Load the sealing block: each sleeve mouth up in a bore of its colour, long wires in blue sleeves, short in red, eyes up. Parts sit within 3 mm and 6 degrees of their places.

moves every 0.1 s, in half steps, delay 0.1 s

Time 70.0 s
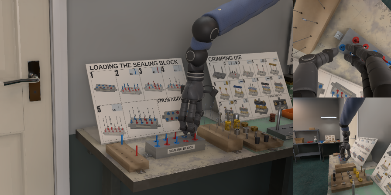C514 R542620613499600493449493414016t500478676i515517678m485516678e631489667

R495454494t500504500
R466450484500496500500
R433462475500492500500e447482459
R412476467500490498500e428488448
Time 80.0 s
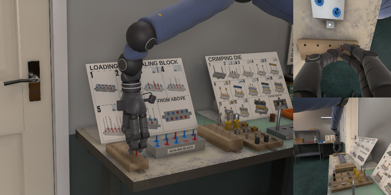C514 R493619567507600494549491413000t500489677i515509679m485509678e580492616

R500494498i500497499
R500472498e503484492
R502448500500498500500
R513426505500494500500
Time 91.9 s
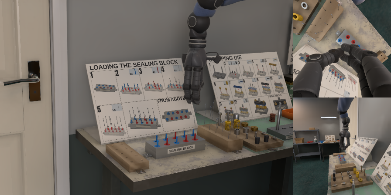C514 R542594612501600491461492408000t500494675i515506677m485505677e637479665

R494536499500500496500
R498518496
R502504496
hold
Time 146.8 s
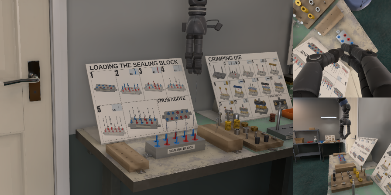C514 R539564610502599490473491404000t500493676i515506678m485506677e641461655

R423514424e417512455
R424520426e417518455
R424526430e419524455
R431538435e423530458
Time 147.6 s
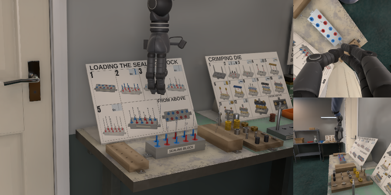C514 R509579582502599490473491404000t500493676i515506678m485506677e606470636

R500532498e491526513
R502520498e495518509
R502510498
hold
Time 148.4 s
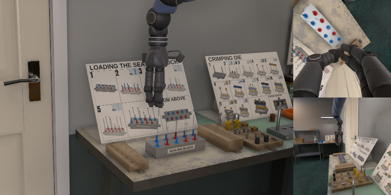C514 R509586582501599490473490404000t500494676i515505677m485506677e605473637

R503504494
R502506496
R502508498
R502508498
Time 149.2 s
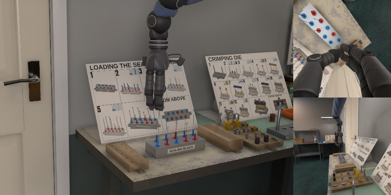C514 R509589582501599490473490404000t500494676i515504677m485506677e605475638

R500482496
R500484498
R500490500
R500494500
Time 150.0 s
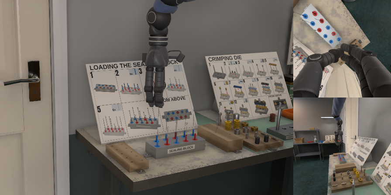C514 R509586582501599490473490404000t500494676i515505678m485506677e605473637

hold
R500500500
R500504502
R502506500
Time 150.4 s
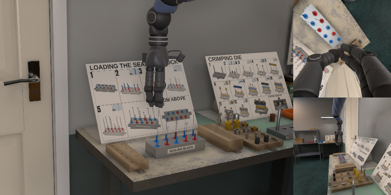C514 R509586582501599490473490404000t500494676i515505678m485506677e605474638

R502508498
R502508496
R500506496
R500502496
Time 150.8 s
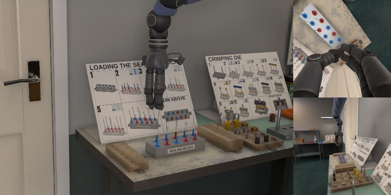C514 R509588582501599490473490404000t500494676i515505678m485506677e605475638

R502500498
hold
hold
R500522496
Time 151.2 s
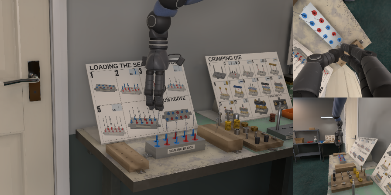C514 R509589582501599490473490404000t500494676i515505678m485506677e605475638

R498546496e485528506
R498550498498500498500e485530506
R500536500
R502520498
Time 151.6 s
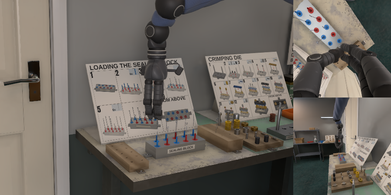C514 R509599582502599489473490404000t500494676i515505678m485506677e602480639

hold
hold
hold
hold
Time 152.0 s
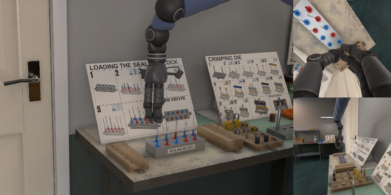C514 R509599582502599489473490404000t500494676i515505678m485506677e602481639

hold
Rt500504498i500496498m500497499
R502498498t500501500i500499500m500499500
Rt500499500i500501500m500501500
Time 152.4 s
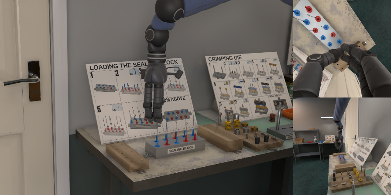C514 R509599582502599489473490404000t500494676i515505678m485506677e602481639

Rt500498500i500502500m500502500
Rt500497500i500503500m500504500
Rt500496500i500504500m500505500
Rt500490500i500510500m500507500
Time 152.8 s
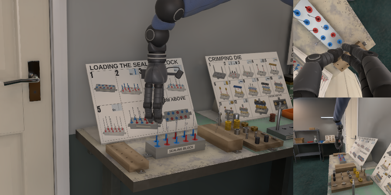C514 R509599582502599489473490404000t500490676i515509678m485510677e602481640

Rm500506500
Ri500506500m500504501
Rt500498501i500502500m500503501
R500494498
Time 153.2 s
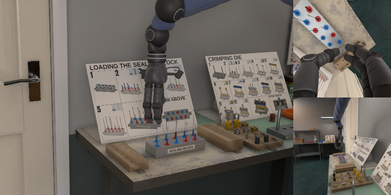C514 R509599582502599489473490404012t500482676i515517678m485516678e602481640

R502472498m500501500
R508450503
R533446523
R559456546e559474540
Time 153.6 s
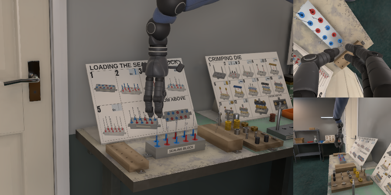C514 R512591585502599489473490404013t500481677i515517678m485517678e607477641

R575468562e574478554
R582480568500498500500e579490558
R584492567e581498560
R584496567e581502558
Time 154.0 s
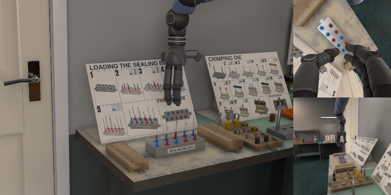C514 R527587597501599489474489404013t500481677i515517678m485517678e620473651

R582498568e580504554
R584502567e584508551
R584508567e586512551
R584510567502500500500e584516547
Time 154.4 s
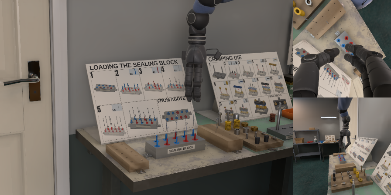C514 R545588613501599488474489404013t500481677i515517678m485517678e639473663

R579516564e579520544
R573522556e573524538
R557528546e558526532
R544532533e539526524
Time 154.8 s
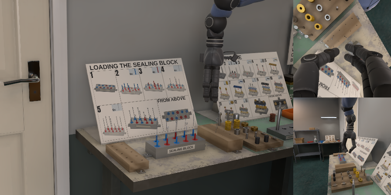C514 R563593628500599489474489404013t500481677i515517678m485517678e661479675

R524532517
R509530505
R502516500
R502502498
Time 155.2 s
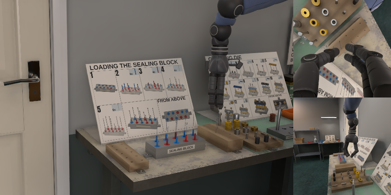C514 R566600631501599489474490404013t500481677i515517678m485517678e663482677

hold
hold
R502500498t500505500i500496500m500496500
R502502500t500506500i500495500m500495500
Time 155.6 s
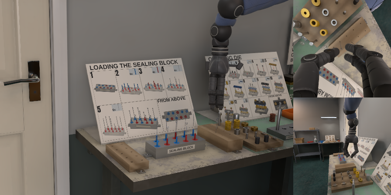C514 R566600631501599489474490404013t500482677i515517678m485517678e663482677

Rt500506500
Rt500506500i500495500m500495500
Rt500505500i500495500m500495500
Ri500495500m500495500
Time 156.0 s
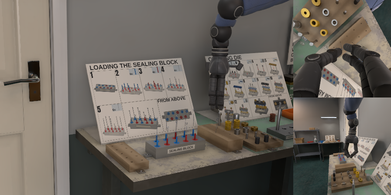C514 R566600631501599489474490404000t500490677i515510678m485510678e663483677

Rt500503499i500498500m500498500
Rt500505498i500497499m500497499
Rt500509496i500495497m500495497
R502494498i500494497
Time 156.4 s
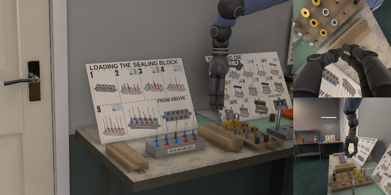C514 R566600631501599489474490404000t500494676i515508678m485507678e663483677

R502472498
R502444498
R500420496e517464486
R491408495500502500500e510456479
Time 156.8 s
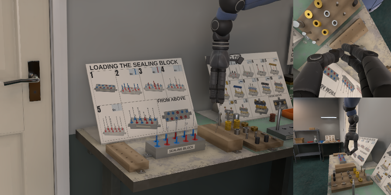C514 R567593631501599489474490404000t500494676i515508677m485507677e665480677

R462412488500504500500e479458472
R433428479500508498500e446464466
R412448469500510498500e423472460
R406460464500510500500e417478457
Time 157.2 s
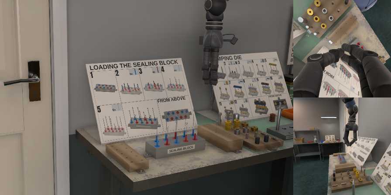C514 R554574627501599489469489406000t500494676i515508677m485507677e657469668

R407466458502510500500t500505498
R410468451502512502500
R413474443500512502500
R415480439500512502500e420496452
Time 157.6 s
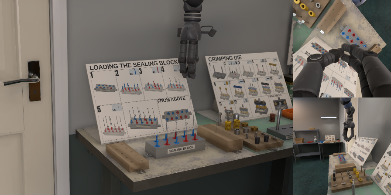C514 R533568618500599489461490409000t500494676i515508677m485507677e638466658

R418484432500512502500e420496448
R422484426500512502500e424500448
R427490421500510502500e424508450
R435502421500510502500e429514453
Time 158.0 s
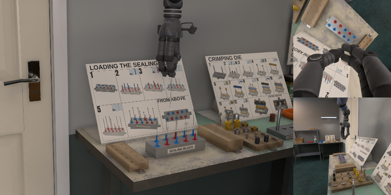C514 R518566605499599489454490412000t500494676i515508677m485507677e625464648

R453530439500508502500e445526474
R476560462i500494498e459540496
R490570485498502502500e475546515
R500564496
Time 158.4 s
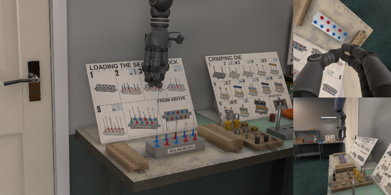C514 R509575593499599490450491414000t500494676i515507677m485507677e612468641

R502550498
R504538498
R502520496
R502508498
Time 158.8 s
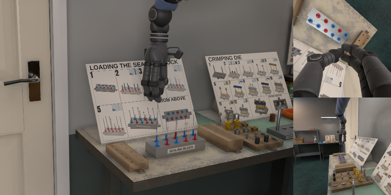C514 R509586593498599489450490414000t500494676i515507678m485507677e610476644

hold
hold
R500498496
hold
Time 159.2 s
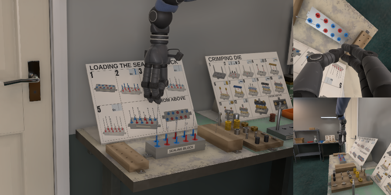C514 R509586594498599489450489414000t500494676i515507678m485507677e610476645

hold
hold
R504500502
R504502504
R504504502
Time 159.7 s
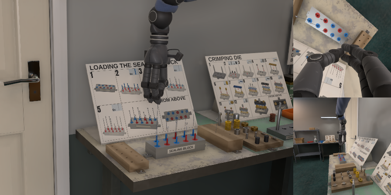C514 R509586594498599489450489414000t500494676i515507678m485507677e610477645

R502506498
R502506496
R502506496
hold
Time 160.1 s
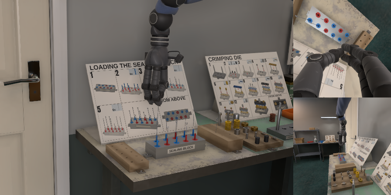C514 R509588594498599489450489414000t500494676i515507678m485507677e610478646

R502500498
hold
hold
R500522496502500500500
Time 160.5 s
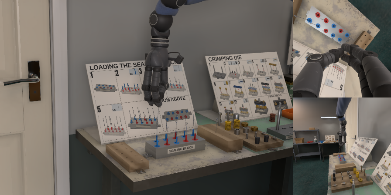C514 R509589594498599489450489414000t500494676i515507678m485507677e610478646

R497546494504500498500e475520491
R497550492504500498500
R497536492504500500500
R502520496
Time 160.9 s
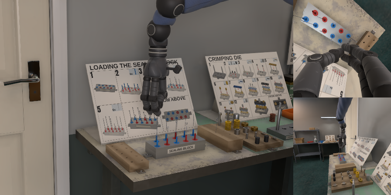C514 R508598594500600491450492414000t500494676i515507678m485507677e606481644

hold
hold
hold
hold
hold
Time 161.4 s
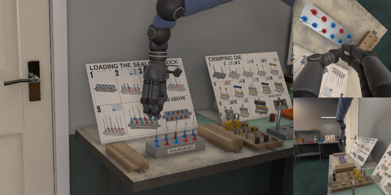C514 R509599593499600492450492414000t500494676i515507678m485507677e605482644

Rt500503499i500497499m500498500
Rt500499500i500499500m500499500
Rt500498500i500502500m500501500
Rt500497500i500503500m500503500
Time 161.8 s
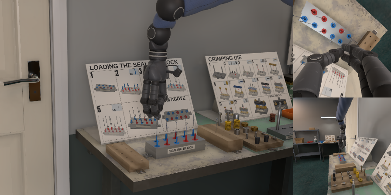C514 R509599593499600492450492414000t500493676i515508678m485507677e605482644

Rt500497500i500504500m500505500
Rt500490500i500508500m500509500
Rm500506500
Rm500504500
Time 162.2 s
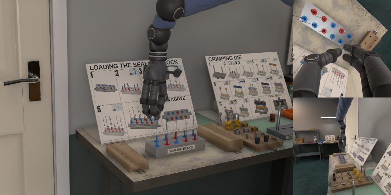C514 R509599593499600492450492414008t500484676i515515678m485514677e605482644

hold
Rm500501500
R500484498m500501501
R502462498
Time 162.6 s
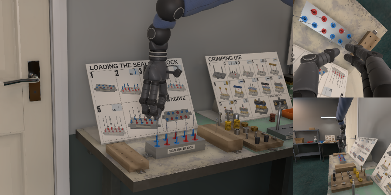C514 R509598594499600492450492414012t500482676i515517678m485516678e606482644

R521454506
R551462521
R576474534e565484545
R589484539e574490552
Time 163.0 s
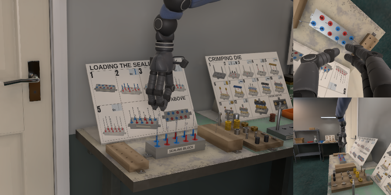C514 R516591597499600492450492414012t500482676i515517678m485517678e612478648

R591492540e579498556
R591498540498500498500e581504558
R591500540e582508555
R593504540e582510553
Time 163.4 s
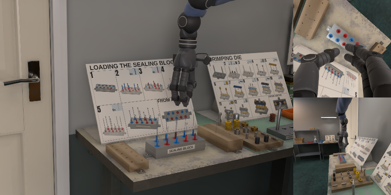C514 R538590607498600491450491414012t500482676i515517678m485517678e634477663

R593508540500500500500e584514549
R591510538e586518547
R582522535e575526542
R566536529498500498500e556530536
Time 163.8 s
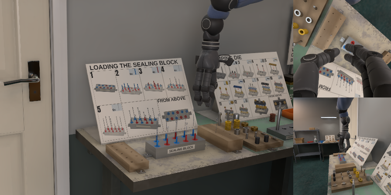C514 R557594616497600490450490414012t500482676i515517678m485517678e653480673

R542548518
R517554506
R504550498
R500538496
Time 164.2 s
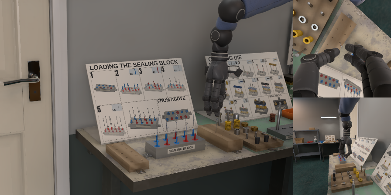C514 R563605619498599489450490414012t500482676i515517678m485517678e655487677

R502522496
R502506498
hold
hold
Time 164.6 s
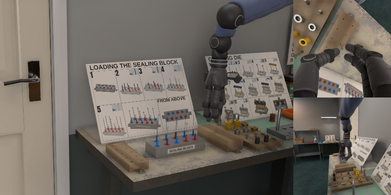C514 R563608619499599489449490414012t500482676i515517678m485517678e655489678

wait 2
R502500498t500503501i500496501m500495500
R502502496t500504501
Rt500504500i500495500m500494500
Rt500506500i500494500m500494500
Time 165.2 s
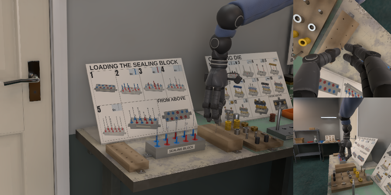C514 R563609619498599489450490414005t500486677i515513679m485512678e654489678

R502498498t500506500i500494500m500495500
Rt500502500i500498500m500499500
Rt500504498i500496498m500496498
Rt500506498i500494498m500494498
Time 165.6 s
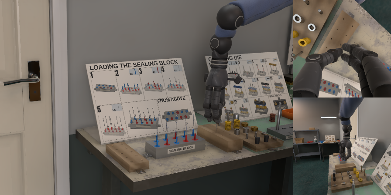C514 R563609619498599489450490414000t500491676i515508678m485508678e654489678

Rt500508497i500493498m500493498
R500492498i500494498m500494498
R500472498e508486495
R502448496e515472492
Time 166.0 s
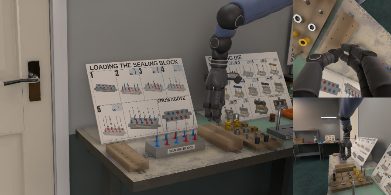C514 R563607619499599489449490414000t500493676i515506678m485505677e655488677

R502424496e519464490
R495412492502504500500t500506497e515462486
R469426471500512500500e481466476
R440450448500520500500
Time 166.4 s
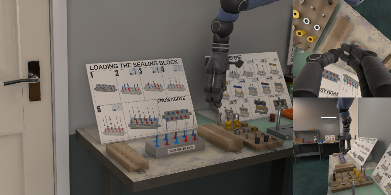C514 R560591616497599490446490416000t500493676i515506678m485505677e656479674

R427476440500526498500
R431494439500526498500
R444508452500522500500e437506475
R460518462500516502500e452510483
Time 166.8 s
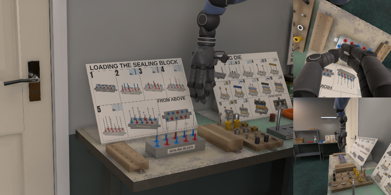C514 R546589605497600491432491428000t500493676i515506678m485505677e640477666

R480524478500508502500
R493526491500504502500
R500518496
R502508498
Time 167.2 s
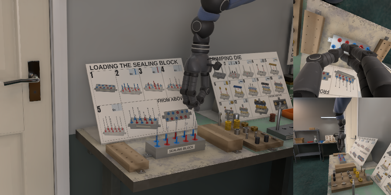C514 R543594602496599491429491431000t500493676i515506678m485505677e635480665

hold
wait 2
R502498498
R504502498
R504504496
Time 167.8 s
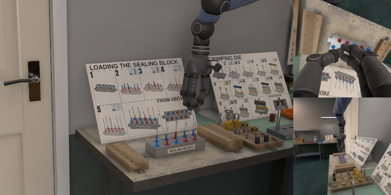C514 R543595602496599491429491431000t500493676i515506678m485505677e636481666

R502506496
R502506498
R502506498
hold
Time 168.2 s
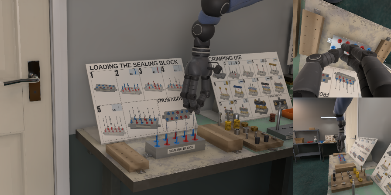C514 R543597602496599491429491431000t500493676i515506678m485505677e635481666

R500500496
hold
hold
R500522498
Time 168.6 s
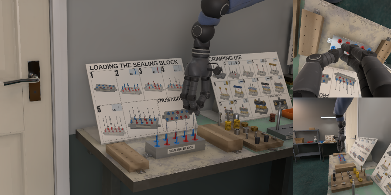C514 R543597602496599491429491431000t500493676i515506678m485505677e635482666

R500546500498500498500e487528505
R498550500498500496500
R498538498
R502520496
